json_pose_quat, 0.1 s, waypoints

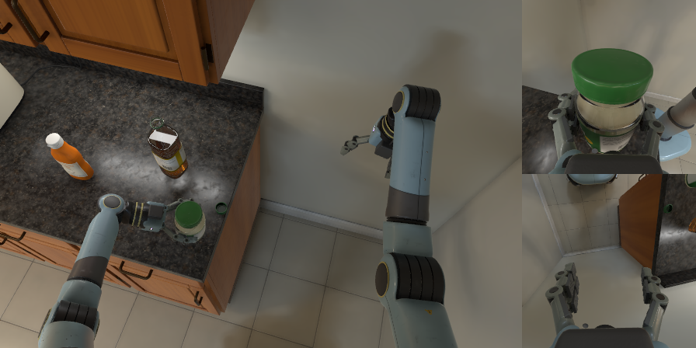R 634 -82 1237, 0 17 -98, 8 98 17, 95. L 444 305 1021, 24 -89 -39, -97 -26 -2, 81. Camera 122 27 2039, 45 13 -88, 28 -96 0
{"right": {"position": [0.634, -0.082, 1.237], "rotation": [0.003, -0.038, -0.995, -0.088], "gripper": 0.095}, "left": {"position": [0.444, 0.305, 1.021], "rotation": [0.333, 0.657, -0.510, 0.444], "gripper": 0.081}}

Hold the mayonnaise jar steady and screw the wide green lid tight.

{"right": {"position": [0.633, -0.083, 1.237], "rotation": [0.006, -0.043, -0.995, -0.091]}, "left": {"position": [0.445, 0.305, 1.025], "rotation": [0.365, 0.630, -0.487, 0.482], "gripper": 0.063}}
